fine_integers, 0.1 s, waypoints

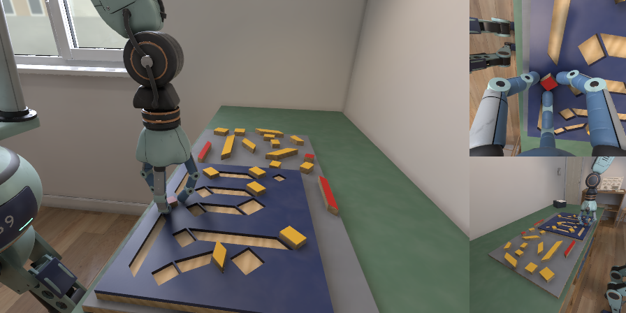R 365 83 44, -2 1 -100, 95 -31 -2, 30, tips 0 -23 147, 20 12 146, -20 12 146. Base. Camera 559 -284 324, -16 89 -43, 98 19 2
36519,8261,4434,-25279,-18262,159,3027,0,-2284,14654,1985,1186,14562,-2041,1153,14579,0,0,0

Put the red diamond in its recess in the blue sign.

36519,8261,5136,-25270,-18258,152,3223,0,-2305,14714,1888,1217,14565,-2448,1399,14680,0,-1,0
